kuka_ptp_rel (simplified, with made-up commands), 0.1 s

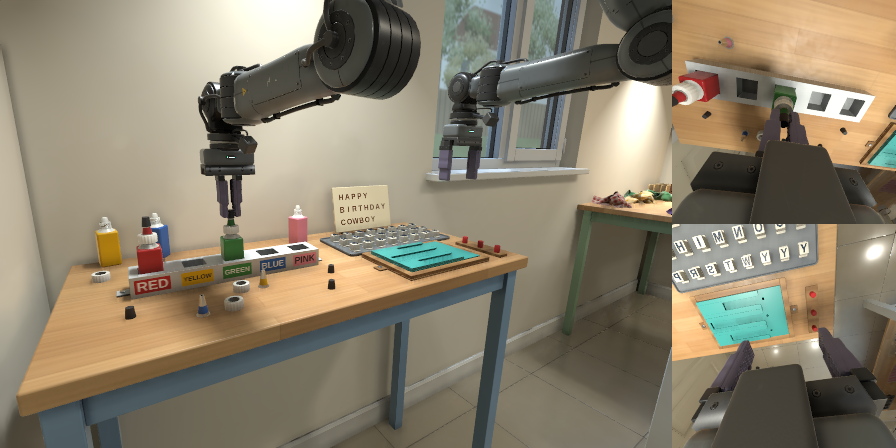R joints -38 -1 2 131 -2 -93 0, 219 -249 205, 0 0 -100, 0 -100 0, 94. L joints -16 -3 11 106 -3 -91 -9, 332 303 139, 0 0 -100, -1 -100 0, 14. Torso joints 718. Base. Camera -356 476 269, 83 -51 -22, -52 -85 2

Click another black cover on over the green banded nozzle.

L: PTP_REL {A1 0.12, A2 0.05, A3 -0.02, A4 -0.59, A5 0.01, A6 0.47, A7 0.02}
L: GRIP(8.0)
